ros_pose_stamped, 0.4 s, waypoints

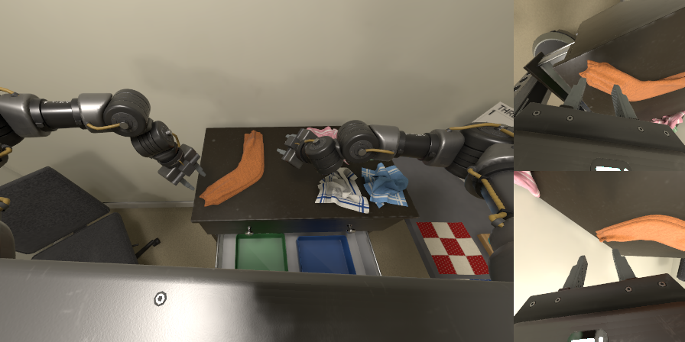R 570 -76 530, 69 36 -63, -71 51 -49, 46. L 441 217 487, 2 -25 -97, 85 -51 15, 47. Base. Camera 120 3 1050, 54 2 -84, 4 -100 0
right_pose: {position: {x: 0.5697, y: -0.0764, z: 0.5300}, orientation: {x: -0.492, y: 0.756, z: -0.041, w: 0.431}}
right_gripper: {position: 0.0463}
left_pose: {position: {x: 0.4414, y: 0.2170, z: 0.4868}, orientation: {x: 0.867, y: 0.482, z: -0.051, w: 0.117}}
left_gripper: {position: 0.0473}
base: {forward: 0.0000, left: 0.0000, turn_left: 0.000}

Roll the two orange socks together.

right_pose: {position: {x: 0.5614, y: -0.0829, z: 0.5382}, orientation: {x: -0.588, y: 0.678, z: -0.077, w: 0.434}}
right_gripper: {position: 0.0462}
left_pose: {position: {x: 0.4320, y: 0.1999, z: 0.4753}, orientation: {x: 0.922, y: 0.380, z: -0.014, w: 0.066}}
left_gripper: {position: 0.0505}
base: {forward: 0.0002, left: 0.0000, turn_left: 0.000}
